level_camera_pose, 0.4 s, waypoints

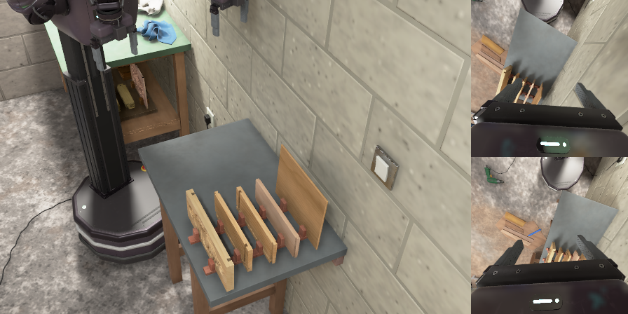R -337 789 1296, 0 100 0, 69 0 72, 110. L -14 757 1436, 0 100 0, 69 0 72, 110. Base. Camera 1286, 0 67 74, 100 0 0
R416697574500600500569500572110 L497689609500600500569500572110 B500500500

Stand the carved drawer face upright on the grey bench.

L496689609500600500569500572110 B505456557
